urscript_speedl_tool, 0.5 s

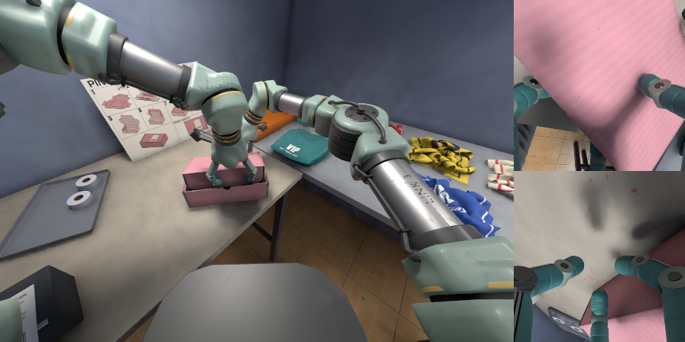R -90 380 537, -48 87 6, 14 14 -98, 36, tips 0 -26 147, 23 13 146, -22 13 147. L -71 338 370, -4 96 27, -14 -27 95, 80, tips 0 50 146, 40 -26 146, -40 -25 146. Base. Camera 1291, 0 67 74, 100 0 0

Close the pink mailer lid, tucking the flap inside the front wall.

speedl(in_tool([0.000, 0.000, 0.000, 0.00, 0.00, 0.00]), a=5) # right
rq_move(190) # right
set_thumb([0.000, 0.000, 0.000]) # right
set_index([0.000, 0.000, 0.000]) # right
set_middle([0.000, 0.000, 0.000]) # right
speedl(in_tool([0.001, -0.002, 0.002, 0.00, 0.00, 0.00]), a=5) # left
rq_move(104) # left
set_thumb([0.000, 0.007, 0.002]) # left
set_index([0.011, -0.007, 0.001]) # left
set_middle([-0.010, -0.006, 0.001]) # left
set_base([0.000, 0.000, 0.000])
